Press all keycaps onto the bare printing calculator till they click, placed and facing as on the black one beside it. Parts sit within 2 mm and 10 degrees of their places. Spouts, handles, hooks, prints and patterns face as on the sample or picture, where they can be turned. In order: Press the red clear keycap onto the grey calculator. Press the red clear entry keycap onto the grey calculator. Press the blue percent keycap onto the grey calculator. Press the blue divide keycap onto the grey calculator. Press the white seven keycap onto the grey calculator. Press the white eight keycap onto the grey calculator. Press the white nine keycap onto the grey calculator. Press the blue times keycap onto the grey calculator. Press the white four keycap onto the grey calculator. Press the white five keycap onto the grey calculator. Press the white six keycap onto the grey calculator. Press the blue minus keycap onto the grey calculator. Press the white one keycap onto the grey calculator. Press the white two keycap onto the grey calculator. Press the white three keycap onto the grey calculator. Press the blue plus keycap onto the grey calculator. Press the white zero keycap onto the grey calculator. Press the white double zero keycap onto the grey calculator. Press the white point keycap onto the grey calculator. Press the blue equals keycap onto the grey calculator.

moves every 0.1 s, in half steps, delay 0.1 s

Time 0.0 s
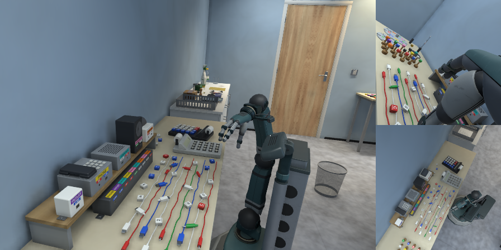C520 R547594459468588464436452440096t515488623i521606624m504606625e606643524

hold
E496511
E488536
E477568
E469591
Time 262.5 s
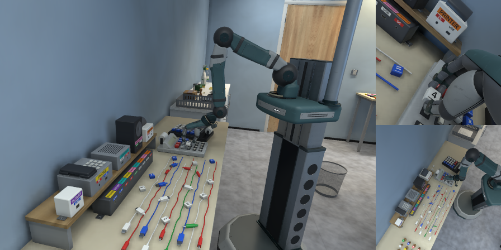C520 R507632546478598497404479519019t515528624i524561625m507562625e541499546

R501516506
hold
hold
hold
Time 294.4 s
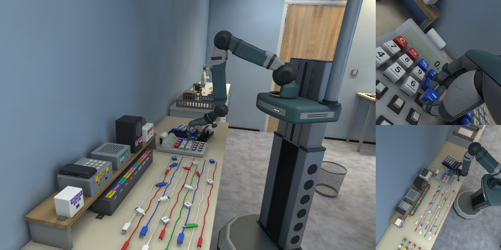C520 R512635571483597516404480520019t515526624i524562626m507560625e544501562

R497510493511486496500
R498514498504494499500
R500512500
R500508500
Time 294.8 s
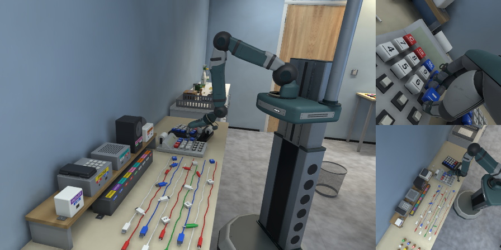C520 R512637570484596521402481511019t515526624i524562626m507560625e543503561

R498504500500500500500
hold
R500500500
hold
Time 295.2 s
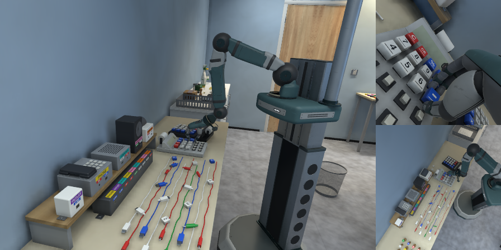C520 R511638570484596521402481511019t515526624i524561626m507560625e542503561

Rt501506499
R500500500502500502500t500502500i500499500m500499500
R500500500501500504500t500499500i500501500m500501500
R502500500501500504500t500497500i500503500m500503500
R502500500501500504500t500495500i500506500m500506500
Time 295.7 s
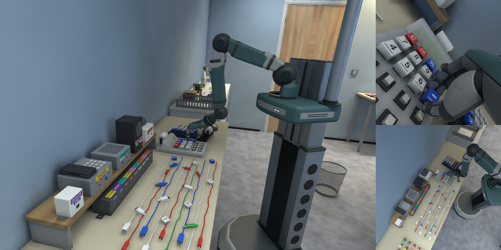C520 R512638570481596522403479510022t515524625i524562626m507561625e542504562

R500498500t500492500i500513500m500512500
R502494500498502500500t500491500i500514500m500510500
R508490499491508494500t500491500i500515500
R514488498480514487500t500492500i500510500m500502500
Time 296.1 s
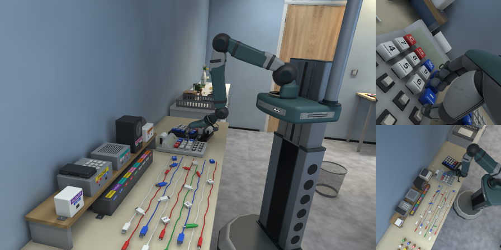C520 R512636570482596520403479513038t515521624i524575625m507572625e543503562

R523488498471524479500i500499500
R525490498468528475500t500502500i500495500
R518500499477522482500t500506500
R508510499489510490500
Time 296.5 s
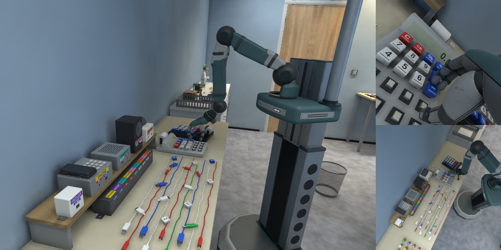C520 R517635569498600502405498532041t515517624i524573625m507573625e547495562

R502522500t500504500
R500528500
R504532501
R504534501499500496500
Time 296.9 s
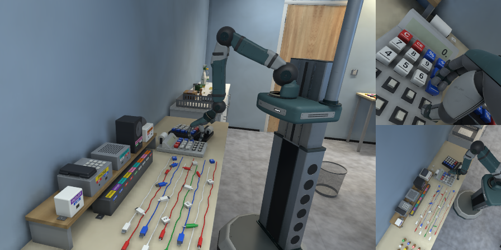C520 R517636569498600501406497533034t515521624i523570624m506570624e546497562

Ri501503502m500504502
R508528499i501504503m500505503
R508516499i501505503m500506503
R506502499i501506503m500506503
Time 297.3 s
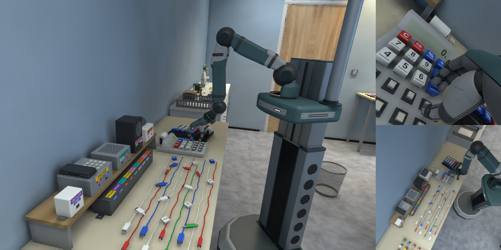C520 R517636569497600501406497534034t515521624i523570625m506570624e546496562

R504494501m500506502
R502488500m500505502
R500488502i500501500m500501500
Ri500498499m500497499
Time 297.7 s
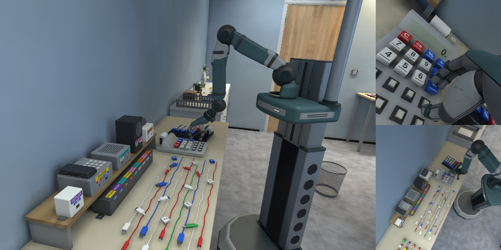C520 R518634568500600500406500533039t515521624i524575627m506576627e548494562

hold
R500500500i500498499
R500496500t500494500i500505499m500505499
R500484500m500505500
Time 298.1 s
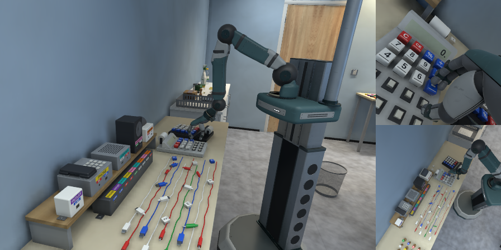C520 R518634569500600500406500533038t515520624i524573625m506574625e548493562

R496466499i500505500
R481436503
R459416506500500502500
R425430510498500502500
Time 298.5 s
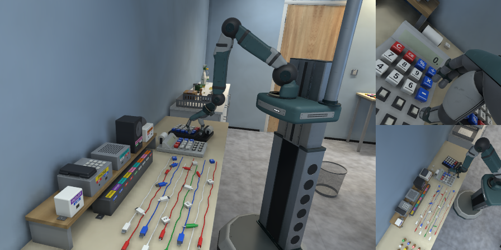C520 R513622569499600500406499533048t515515624i524578625m506578626e555482559

R398460514498500502500
R382484517498500502500
R378496517497502504500
R380500517497502504500
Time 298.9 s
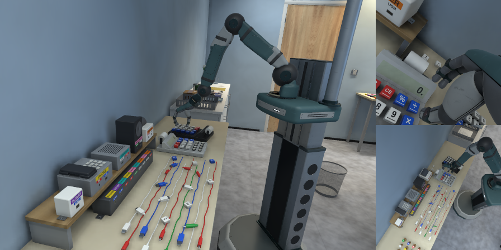C520 R490616573498600498406499533048t515515624i524578625m506578626e553483557

R380502517497502504500
R378514517497502504500
R380532515497502506500
R392562515
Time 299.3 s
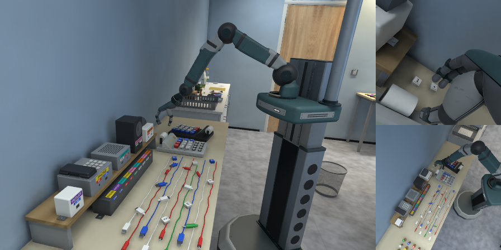C520 R464619576496600495406498534048t515515624i524578625m506578626e545497558

R411584514497502504500
R442594509
R473588504
R494564501
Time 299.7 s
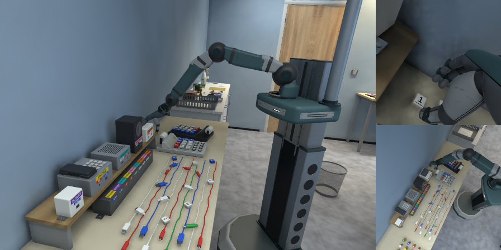C520 R450637578496600494406498535048t515515624i524578625m506578626e537519559

R502538500
R502516500
hold
hold
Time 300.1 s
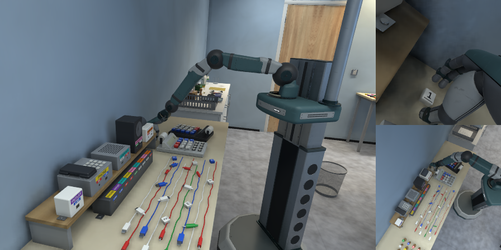C520 R450642578495600494406497535048t515515624i524578625m506578626e536523559

R498508500t500506500i500495500m500494500
R496516501
R498520502i500495500
R500518500t500504500i500495500m500494500
